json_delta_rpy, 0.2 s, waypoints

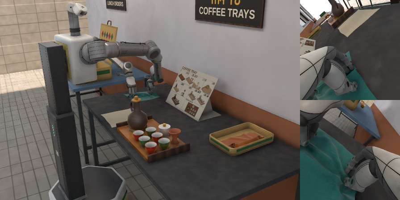R 653 98 16, 0 -5 -100, 24 97 -5, 12, tips 16 36 134, 25 63 135, 7 64 135, -11 44 68. L 496 150 17, 1 1 -100, 25 97 2, 35, tips 14 -25 134, 25 -77 135, 7 -76 135, -11 -44 72. Base. Camera -568 -1825 828, 50 79 -36, 84 -55 -4

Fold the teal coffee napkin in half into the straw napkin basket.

{"right": {"position": {"x": 0.5, "y": 4.4, "z": -2.0}, "rotation": {"roll": -0.2, "pitch": 0.1, "yaw": 0.0}, "grip": 0.12, "thumb": {"thumb_x": 0.3, "thumb_y": -0.3, "thumb_z": 0.1}, "index": {"index_x": 0.9, "index_y": 0.5, "index_z": 0.2}, "middle": {"middle_x": 0.0, "middle_y": 0.1, "middle_z": -0.8}, "ring": {"ring_x": 0.0, "ring_y": -0.3, "ring_z": -0.7}}, "left": {"position": {"x": -0.5, "y": -1.0, "z": -2.2}, "rotation": {"roll": 0.2, "pitch": 0.2, "yaw": 0.6}, "grip": 0.37, "thumb": {"thumb_x": -0.3, "thumb_y": -0.1, "thumb_z": 0.0}, "index": {"index_x": 2.0, "index_y": -6.9, "index_z": 2.0}, "middle": {"middle_x": 0.0, "middle_y": 0.0, "middle_z": 1.0}, "ring": {"ring_x": 0.0, "ring_y": 0.0, "ring_z": 0.1}}, "base": {"forward": 0.1, "left": 0.7, "turn_left": 0.0}}
